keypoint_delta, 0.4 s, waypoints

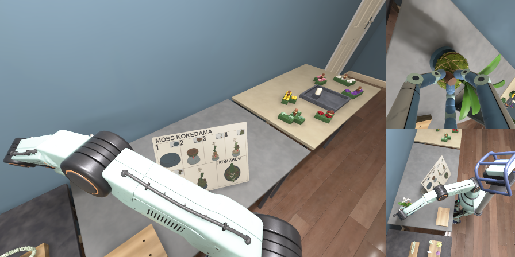R -442 620 416, 21 90 39, 77 -40 49, 19, tips 0 -20 146, 14 8 147, -15 8 146. Base. Camera 765, 0 68 73, 100 0 0

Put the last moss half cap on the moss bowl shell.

R511500509504499502497502497t500501500i497499499m503500499 B499500500
